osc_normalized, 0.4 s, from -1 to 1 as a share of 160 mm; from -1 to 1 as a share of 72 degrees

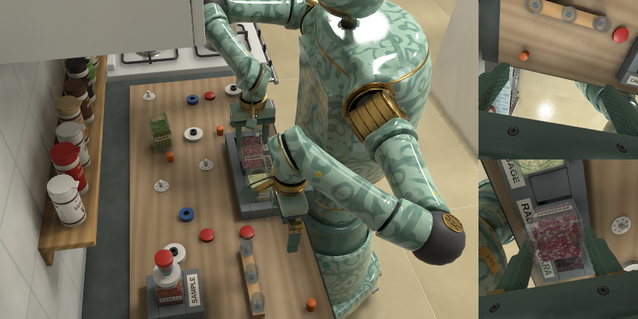R 301 49 152, 0 0 -100, 100 -1 0, 58. L 301 397 241, -1 0 -100, 0 -100 0, 110. Base. Camera 499 969 1037, -12 -69 -71, -98 18 0

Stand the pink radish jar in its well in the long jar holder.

[-0.004, 0.008, -0.141, 0.000, 0.000, 0.000, 0.27, 0.000, 0.000, 0.000, 0.000, 0.000, 0.000, -1.00, 0.000, 0.000, 0.000]
